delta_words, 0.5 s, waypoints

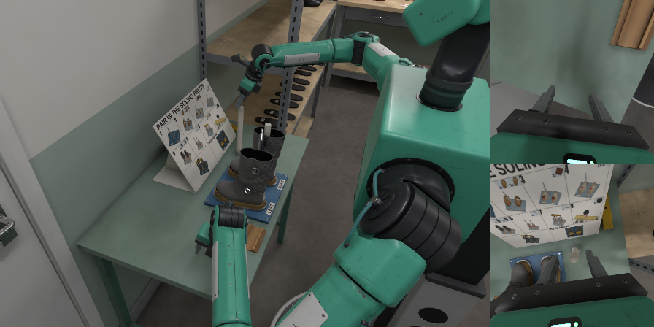R 11 648 1187, -33 94 13, 35 0 94, 54. L -66 830 597, -25 95 18, 91 30 -30, 67. Base. Camera 906, 3 63 78, 100 -4 0

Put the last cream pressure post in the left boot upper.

R down 34 away 1 tipaway 0 L right 0 tipaway 0 B500500500
